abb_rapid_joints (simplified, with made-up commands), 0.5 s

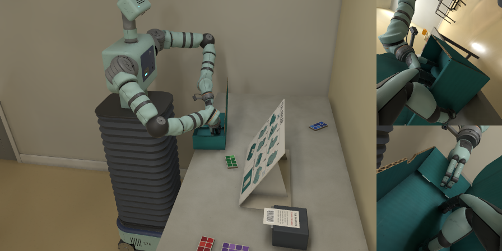R joints 43 40 -59 93 93 -59 -21, 416 -67 14, 1 1 -100, 11 99 2, 75, tips 13 -4 105, 17 83 105, 4 84 105. L joints 74 48 -109 114 7 -27 67, 381 51 36, 29 -8 -95, -19 97 -14, 47, tips 13 -10 104, 18 -69 105, 4 -69 105. Torso joints 347. Base. Camera 688 -1520 922, -24 84 -49, 97 23 -7
T_ROB_R: MoveAbsJ [43.1,39.7,-59.1,92.9,93.2,-59.0,-21.5], v10, fine, tool0;
T_ROB_R: g_MoveTo 74.7;
T_ROB_R: Set_thumb [12.9,-4.0,104.7];
T_ROB_R: Set_index [17.4,82.8,105.3];
T_ROB_R: Set_middle [3.5,83.8,105.1];
T_ROB_L: MoveAbsJ [74.4,48.3,-109.1,113.9,7.0,-26.9,66.9], v10, fine, tool0;
T_ROB_L: g_MoveTo 46.6;
T_ROB_L: Set_thumb [13.1,-10.0,104.4];
T_ROB_L: Set_index [18.0,-69.4,105.4];
T_ROB_L: Set_middle [3.7,-68.9,105.3];
Set_torso [347.0];
Set_base [0.0,0.0,0.0];

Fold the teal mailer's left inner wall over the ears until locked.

T_ROB_R: MoveAbsJ [45.2,42.2,-59.3,97.1,94.3,-61.8,-17.1], v50, fine, tool0;
T_ROB_R: g_MoveTo 66.4;
T_ROB_R: Set_thumb [12.8,3.0,105.7];
T_ROB_R: Set_index [17.4,77.8,106.3];
T_ROB_R: Set_middle [4.1,80.9,105.7];
T_ROB_L: MoveAbsJ [81.8,43.9,-116.9,111.3,13.1,-25.3,63.8], v80, fine, tool0;
T_ROB_L: g_MoveTo 33.6;
T_ROB_L: Set_thumb [13.2,-18.9,103.6];
T_ROB_L: Set_index [17.9,-63.3,104.4];
T_ROB_L: Set_middle [3.7,-65.7,104.3];
Set_base [0.0,-0.1,0.0];
